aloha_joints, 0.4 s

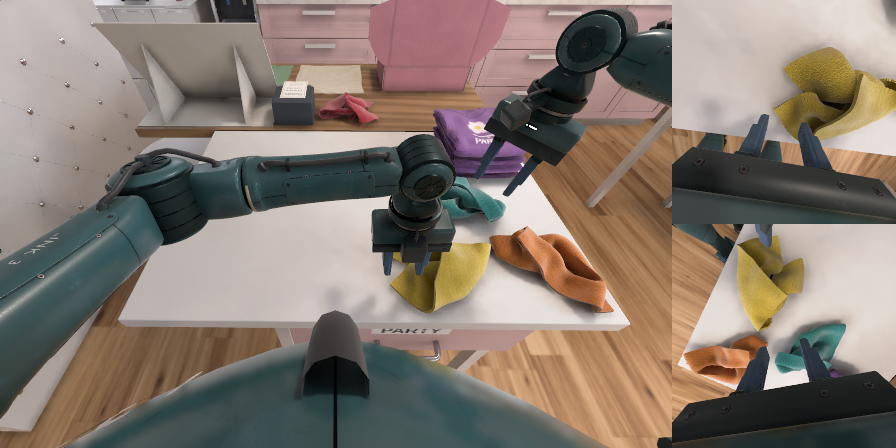R joints 91 55 -85 94 97 -90 -96, 488 -270 966, 0 14 -99, 70 71 11, 43. L joints 74 -2 -85 86 74 -91 85, 381 -115 864, -1 -6 -100, -4 -100 6, 42. Torso joints 362. Base. Head 0 49. Camera 107 0 1287, 66 0 -75, 0 -100 0
[1.293, -0.041, -1.482, 1.503, 1.295, -1.585, 1.484, 0.38, 1.580, 0.963, -1.477, 1.645, 1.692, -1.577, -1.681, 0.39, 0.362, 0.000, 0.000, 0.000, -0.002, 0.852]

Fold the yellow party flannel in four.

[1.275, -0.036, -1.512, 1.496, 1.280, -1.545, 1.485, 0.38, 1.561, 0.997, -1.469, 1.665, 1.685, -1.568, -1.855, 0.39, 0.364, 0.000, 0.000, 0.000, -0.001, 0.852]
